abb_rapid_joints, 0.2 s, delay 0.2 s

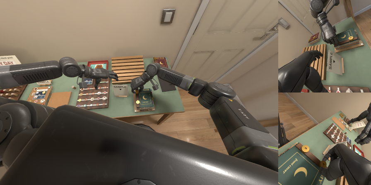R joints 62 5 -88 74 95 -60 -60, 355 128 77, 0 0 -100, -49 87 0, 9, tips 15 30 124, 15 63 125, 7 44 64, -10 41 57, -21 41 52. L joints 97 94 -122 128 81 -34 -12, 308 313 164, 0 -1 -100, -72 69 -1, 96, tips 15 23 116, 22 -117 117, 4 -117 119, -13 -118 115, -28 -113 96. Torso joints 395. Base. Head 17 62. Camera 53 21 668, 45 14 -88, 29 -96 0
T_ROB_R: MoveAbsJ [62.2,5.1,-88.0,73.9,94.9,-59.9,-59.9], vmax, fine, tool0;
T_ROB_R: g_MoveTo 8.8;
T_ROB_R: Set_thumb [15.0,29.9,123.8];
T_ROB_R: Set_index [15.3,63.4,125.1];
T_ROB_R: Set_middle [6.9,44.1,64.4];
T_ROB_R: Set_ring [-9.6,41.1,57.2];
T_ROB_R: Set_little [-21.5,40.6,51.7];
T_ROB_L: MoveAbsJ [96.5,94.1,-121.8,128.2,80.9,-33.9,-11.5], vmax, fine, tool0;
T_ROB_L: g_MoveTo 96.0;
T_ROB_L: Set_thumb [15.2,23.2,116.5];
T_ROB_L: Set_index [21.5,-116.8,117.3];
T_ROB_L: Set_middle [4.4,-117.2,118.8];
T_ROB_L: Set_ring [-12.7,-117.6,114.7];
T_ROB_L: Set_little [-28.0,-113.1,95.9];
Set_torso [395.2];
Set_base [0.0,0.0,0.0];
Set_head [16.9,61.9];

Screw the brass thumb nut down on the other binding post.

T_ROB_R: MoveAbsJ [59.3,12.3,-90.0,91.6,60.2,-47.5,-0.4], vmax, fine, tool0;
T_ROB_R: g_MoveTo 0.0;
T_ROB_R: Set_thumb [16.4,39.8,121.2];
T_ROB_R: Set_index [16.6,52.6,122.2];
T_ROB_R: Set_middle [6.9,45.1,63.2];
T_ROB_R: Set_ring [-10.6,41.9,56.6];
T_ROB_R: Set_little [-21.5,41.7,50.6];
T_ROB_L: MoveAbsJ [96.4,94.1,-121.9,128.1,80.9,-33.6,-11.6], vmax, fine, tool0;
T_ROB_L: Set_thumb [15.1,23.3,116.4];
T_ROB_L: Set_middle [4.4,-117.8,118.0];
T_ROB_L: Set_ring [-12.6,-117.6,114.6];
T_ROB_L: Set_little [-28.2,-114.3,94.8];
Set_torso [396.3];
Set_base [0.0,-0.1,0.0];
